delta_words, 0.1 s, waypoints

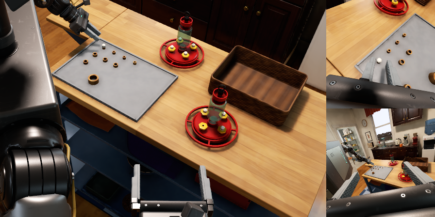R 57 608 388, -3 7 100, 100 1 3, 110. L -204 1028 1323, 71 71 0, 0 -1 -100, 27. Camera 1985, 5 74 67, 100 -7 0

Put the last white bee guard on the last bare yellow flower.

R right 1 tipaway 0 L right 10 down 15
